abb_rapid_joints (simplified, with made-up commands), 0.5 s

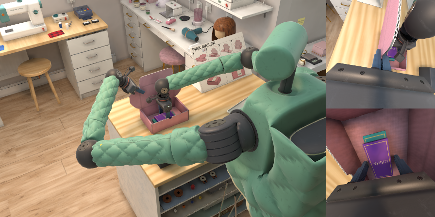R joints 78 16 -99 88 78 -78 -15, 764 107 38, 0 0 -100, 100 0 0, 74. L joints 60 47 -60 91 107 -71 -58, 848 198 195, -1 -71 -71, -100 1 0, 2. Torso joints 750. Base. Camera -520 751 1251, 70 -35 -63, -48 -88 -4
T_ROB_R: MoveAbsJ [78.1,15.8,-98.5,88.3,78.3,-78.1,-15.2], v10, fine, tool0;
T_ROB_R: g_MoveTo 73.5;
T_ROB_L: MoveAbsJ [60.5,46.9,-60.1,90.7,106.9,-70.5,-57.9], v10, fine, tool0;
T_ROB_L: g_MoveTo 2.4;
Set_torso [749.6];
Set_base [0.0,0.0,0.0];

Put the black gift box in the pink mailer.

T_ROB_R: MoveAbsJ [79.7,16.5,-97.0,90.0,79.5,-80.2,-14.8], v80, fine, tool0;
T_ROB_R: g_MoveTo 74.2;
T_ROB_L: MoveAbsJ [60.5,46.9,-60.1,90.7,106.9,-70.6,-57.9], v10, fine, tool0;
T_ROB_L: g_MoveTo 0.1;
